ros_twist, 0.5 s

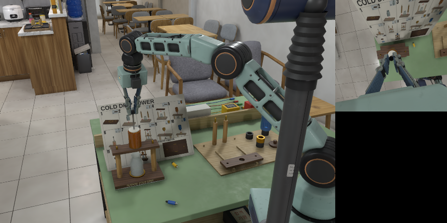R 403 571 330, 23 11 -97, 45 -89 0, 15. Base. Camera -659 359 805, 91 6 -41, 6 -100 -2

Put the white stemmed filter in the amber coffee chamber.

twist: {linear: {x: 0.001, y: 0.001, z: -0.025}, angular: {x: 0.00, y: 0.00, z: 0.00}}
gripper: {position: 0.007}
cmd_vel: {linear: {x: 0.000, y: 0.000}, angular: {z: 0.000}}
